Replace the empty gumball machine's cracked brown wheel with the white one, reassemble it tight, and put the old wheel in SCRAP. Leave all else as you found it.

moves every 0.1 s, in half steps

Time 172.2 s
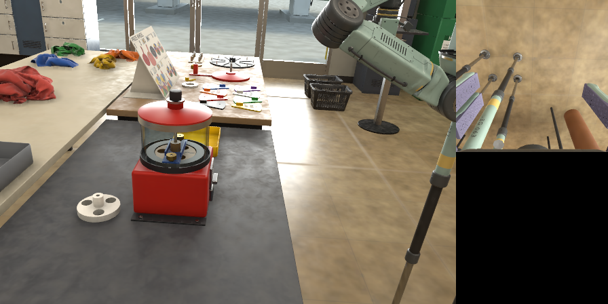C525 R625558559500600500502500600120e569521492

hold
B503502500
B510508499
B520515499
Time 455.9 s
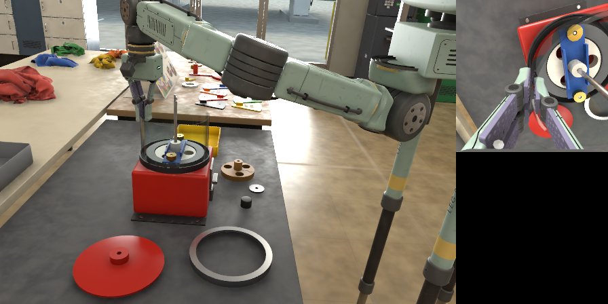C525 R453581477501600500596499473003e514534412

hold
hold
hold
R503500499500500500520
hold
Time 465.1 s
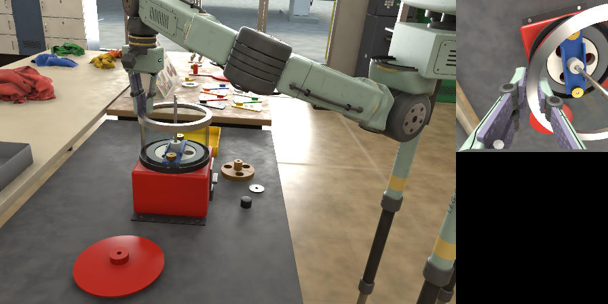C525 R453576477499600500596501473013e515532412

R500498500
hold
R500496500
R500484500
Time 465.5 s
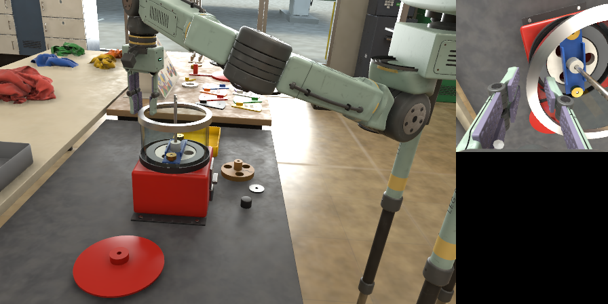C525 R453576477499600500596501473032e515532412

R500470500500500500524e507480505
R501458498
R502454490
R501466470500496500500
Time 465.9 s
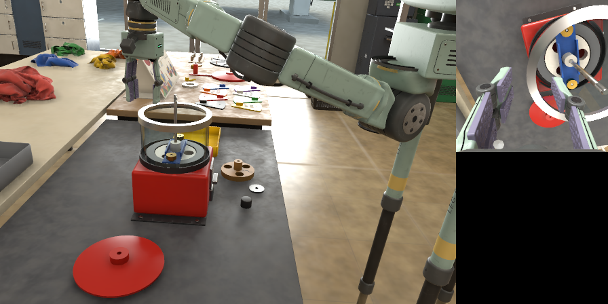C525 R453567475499600500596501473055e516528413

R500480444500492500500
R500492416500480500500e529494447
R501500393500466500500e538494435
R500510384500450500500e541498432
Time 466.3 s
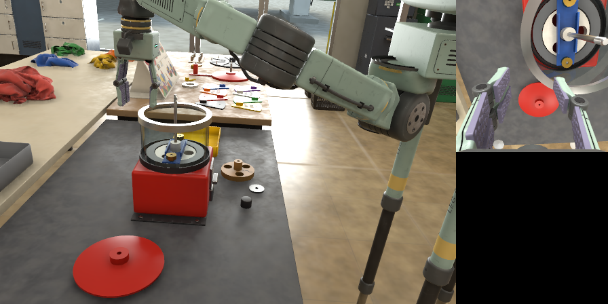C525 R453566457498600500600502491056e521526404

R500522384501440498500e542504437
R500540384501434498500e541510439
R500556389501432498500e540518440
R501568397500432500500e534526445
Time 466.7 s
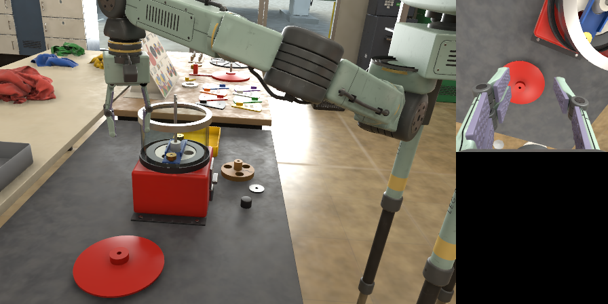C525 R453573437499600500595501532056e530528391

R501578404498430499500e534526451
R500584412500432500500e527530459
R499590414500432500500e526536461
R501594421500438500500e522538466
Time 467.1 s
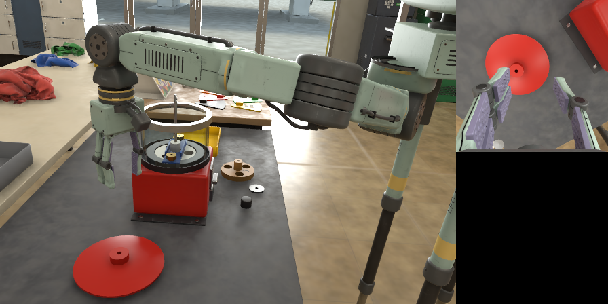C525 R453593415500600500563500577056e536535381

R500596427500446500500e517536472
R501594442500460500500
R499584459500476500500
R500566477500488500500
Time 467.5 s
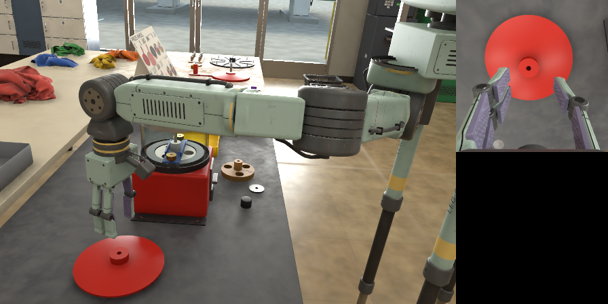C525 R453610405500600500543500590056e539544376

R500546489
R501522498
hold
R500500500
hold
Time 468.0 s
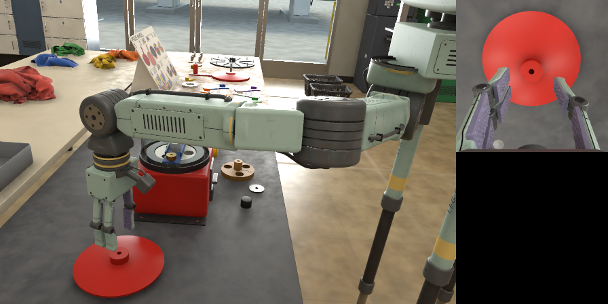C525 R453616403500600500541500591056e539547375

hold
hold
R500508500
R498520499
R497528501e497508501
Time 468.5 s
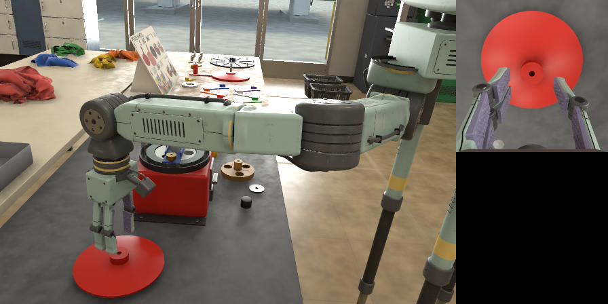C525 R453618403500600500541500591056e539548375

R499530502e497506501
R500530500
R501534498
R501530498
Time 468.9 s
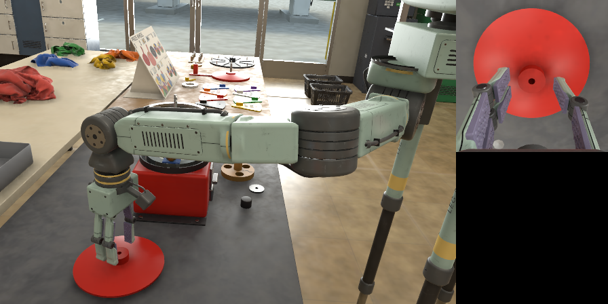C525 R453624403500600500541500591056e538551375

R500524500
R500516500
R500512500500500500460
R500508500500500500460
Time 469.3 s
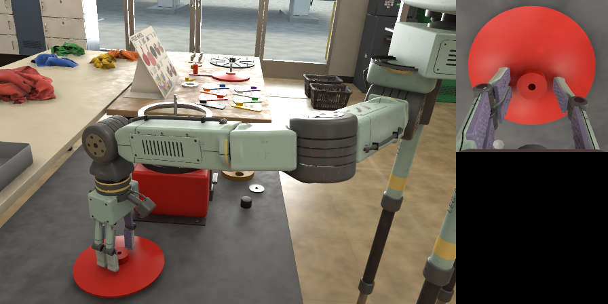C525 R453629403500600500541500591053e538553375

R500504500500500500460
R500502500500500500460
R500500500500500500460
R500500500500500500490
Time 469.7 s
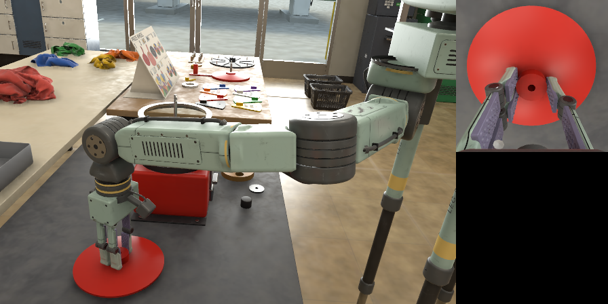C525 R453629403500600500541500591036e538553375

R500500500500500500490
R500500500500500500490
hold
hold
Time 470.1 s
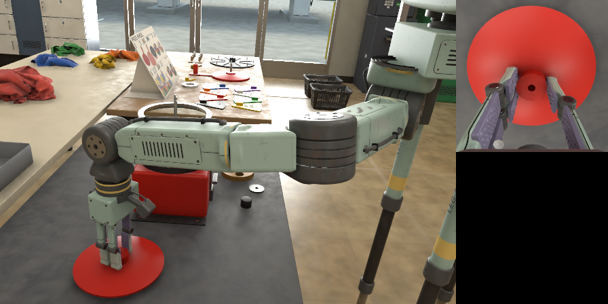C525 R453629403500600500541500591036e538553375

hold
R500484500
R500466500
R500434504e503460503
R503410510499502502500
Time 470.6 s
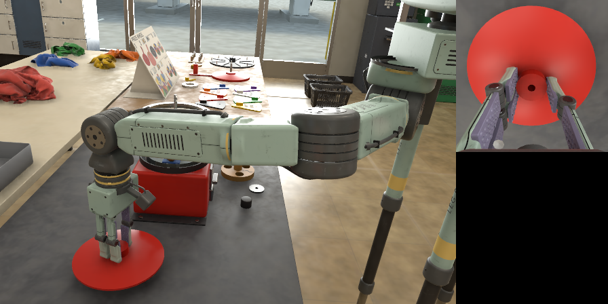C525 R453622404500600500541500591036e538550375

R505392519500508500500
R508382529500512500500e505442510
R509380538500518500500e502438516
R512378541500522500500e499442519
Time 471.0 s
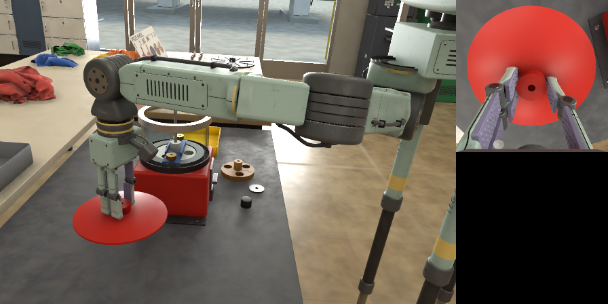C525 R455599409499600500548500587036e540538377

R513382544501524498500e500446522
R513384544500524500500e497446525
R512386547500526500500e496450528
R515386555500526500500e494452532
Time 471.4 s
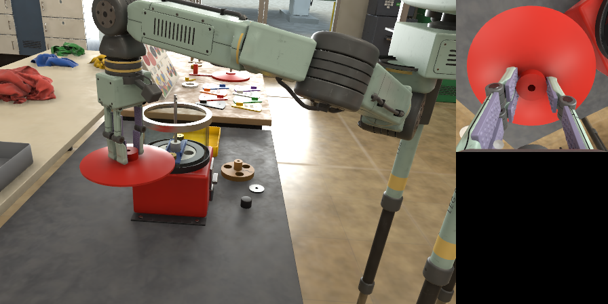C525 R457575418500600500563500577036e539527382

R518396565500526500500e491454535
R521408573500524500500e490456537
R524424582500524500500e487462538
R526442587500522500500e486472535
